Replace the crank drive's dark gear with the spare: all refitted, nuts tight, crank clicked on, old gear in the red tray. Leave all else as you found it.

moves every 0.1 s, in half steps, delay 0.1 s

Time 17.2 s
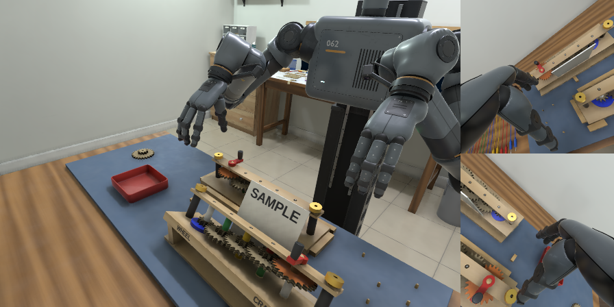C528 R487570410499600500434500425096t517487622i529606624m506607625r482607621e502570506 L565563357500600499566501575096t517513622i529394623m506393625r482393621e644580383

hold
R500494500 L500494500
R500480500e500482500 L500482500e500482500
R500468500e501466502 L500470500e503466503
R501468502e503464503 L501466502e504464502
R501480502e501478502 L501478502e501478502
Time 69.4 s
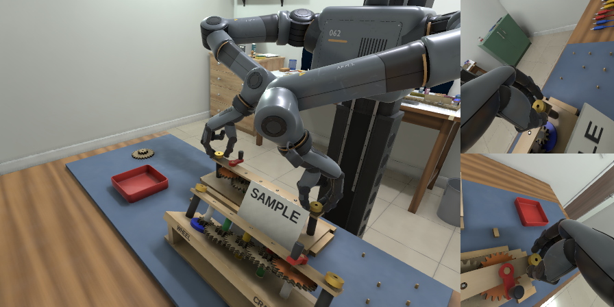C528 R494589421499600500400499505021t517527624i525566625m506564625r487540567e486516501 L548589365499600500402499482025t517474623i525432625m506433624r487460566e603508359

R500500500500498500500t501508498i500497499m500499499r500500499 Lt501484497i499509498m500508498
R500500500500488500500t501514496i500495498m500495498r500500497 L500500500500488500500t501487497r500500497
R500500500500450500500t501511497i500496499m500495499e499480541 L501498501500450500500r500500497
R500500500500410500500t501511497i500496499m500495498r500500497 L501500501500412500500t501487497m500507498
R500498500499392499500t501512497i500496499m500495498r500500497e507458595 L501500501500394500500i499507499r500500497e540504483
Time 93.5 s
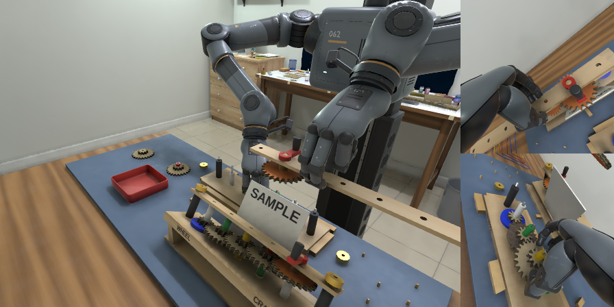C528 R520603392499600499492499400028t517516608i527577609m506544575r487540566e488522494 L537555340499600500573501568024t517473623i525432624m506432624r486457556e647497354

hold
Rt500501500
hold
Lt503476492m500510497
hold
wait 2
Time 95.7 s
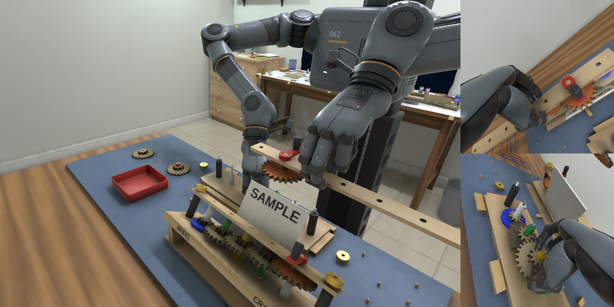C528 R520601392499600499492499400015t516523608i526566610m506544568r487540560e487521495 L537556340499600500573501568024t517473623i525432624m506432625r486457556e647497354

R500464500t502502498i500495497m500500497r500501498
R500464500m500501498r500501499e497470503
R500466500t501502498r500501499e499470499
R500466500
R497464500
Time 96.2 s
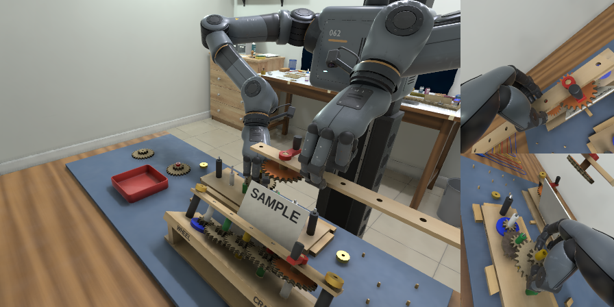C528 R520592392499600499492499400016t517523608i526567609m506545564r487542557e487513495 L537555340499600500573501568024t517473623i525432624m506432625r486457556e647497354

R483450500
R466434497500498500500
R449426494
R436428493500498500500
R418454492500498500500
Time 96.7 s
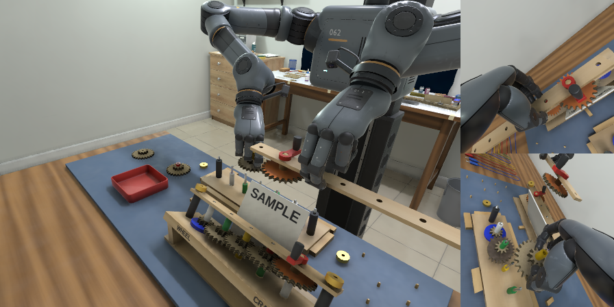C528 R512576391499600499493499400016t517523608i526567609m506545564r487542557e487501500 L537555340499600500573501568024t517473623i525432624m506432625r486457556e647497354

R402480490500498500500e504470507
R397496490500498500500i499494498e504480496
R395498489t500503498i499493497
R397502490501498501500t500504499i499492497m500500499
R402508490t500505498i499491496r500501500
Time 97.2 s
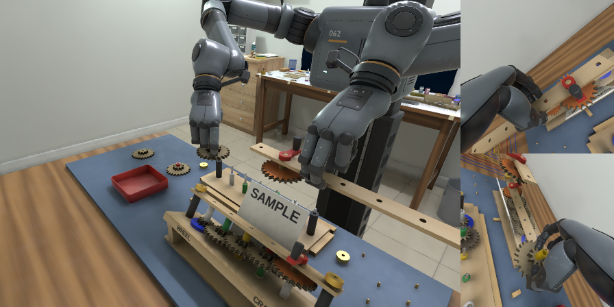C528 R485572389500600499495499400016t517524608i526567609m506545564r487542557e488497499 L537555340499600500573501568024t517473623i525432624m506432625r486457556e647497354

R414536493500498500500t501506498i499490496
R428564493t501507497i499489495
R449586494e500548469
R469596497500498503500e501550467
R482600499t502507497e504556470
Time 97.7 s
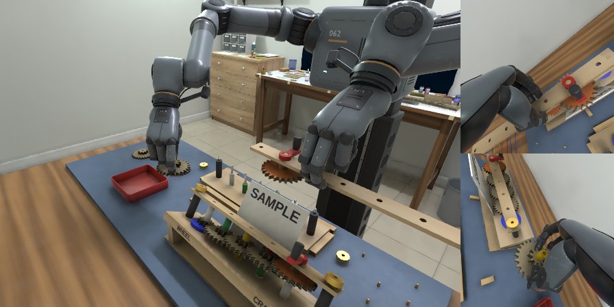C528 R466587387500600499497499400015t516524608i526566609m506545563r486543557e487508491 L537555340499600500573501568024t517473623i525432624m506432625r486457556e647497354

R484600499e508558475
R489590500e510554476
R492572500
R494548500
R497526500
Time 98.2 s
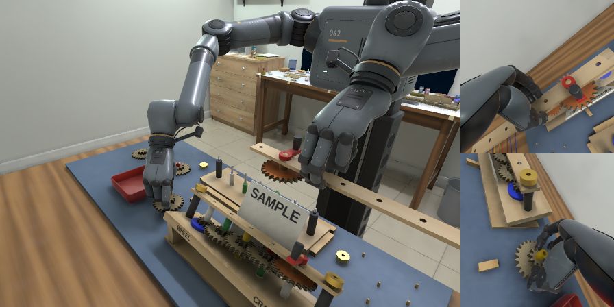C528 R462610387500600499497499400015t516524608i526566609m506545563r486543557e490522485 L537555340499600500573501568024t517473623i525432624m506432625r486457556e647497354

R500510500t501504498i499492497r500500499
Rt502502499i500494498
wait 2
Rt501501499i500496499
Rt499500500i500499500
Rt500499500i500501500
R501500501t500498500i500502500
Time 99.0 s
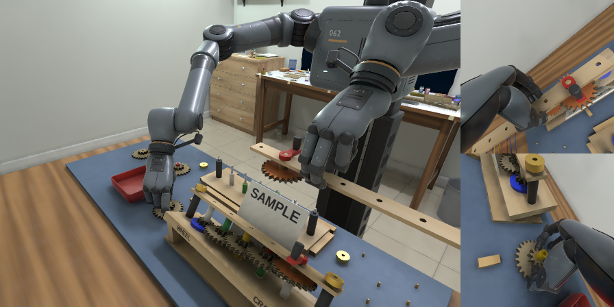C528 R462612386499600499497499400016t516523608i526567610m506545563r486543556e490522485 L537555340499600500573501568024t517473623i525432624m506432625r486457556e647497354

R501490501t500497500i500503500
R500472500t500496500i500503500
R501438499t501493500i501509500m500499504r500498504
R506412500t501495500i501507500m500499507r500499505e489442520
R508396500m500498507r500499505
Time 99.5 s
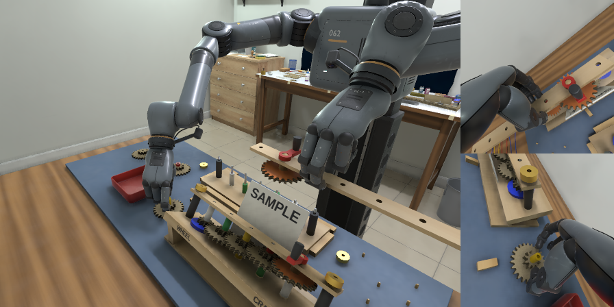C528 R462603386499600499497499400025t517517608i526574610m506544565r487542558e488515488 L537555340499600500573501568024t517473623i525432624m506432625r486457556e647497354

R514394500m500500506r500499506
R523396500m500501505r500499505
R535406499r500499504e500444523
R566434496
R593468494m500500501r500500501
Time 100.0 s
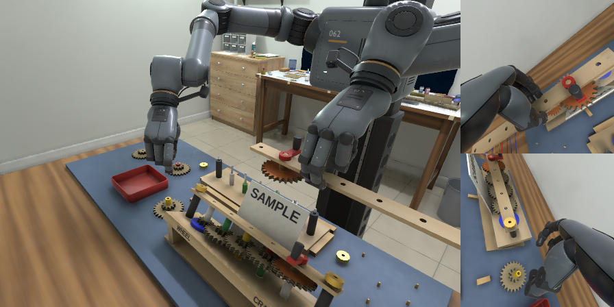C528 R469576386498600499497499400028t517516608i527576610m506544574r487540566e487499495 L537555340499600500573501568024t517473623i525432624m506432625r486457556e647497354

R606490496r500500501
R607496494
R607500494
R609500493
R607506494e501510482
